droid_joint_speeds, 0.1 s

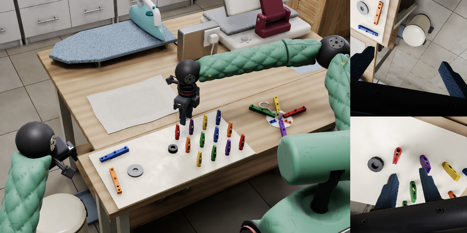R joints 112 23 -103 102 -71 82 40, 711 53 109, -1 -1 -100, 59 -81 1, 36. L joints 128 99 -85 125 -71 104 -132, 454 568 295, 37 -16 -91, -23 94 -26, 110. Torso joints 453. Base. Camera -440 630 1214, 69 -32 -65, -40 -92 3

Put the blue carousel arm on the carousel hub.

[-0.15, -0.47, 0.18, -0.38, -0.05, 0.10, -0.92, 0.67, 0.00, 0.00, 0.00, 0.00, 0.00, 0.00, 0.00, 0.00, 0.000, 0.000, 0.000, 0.00]
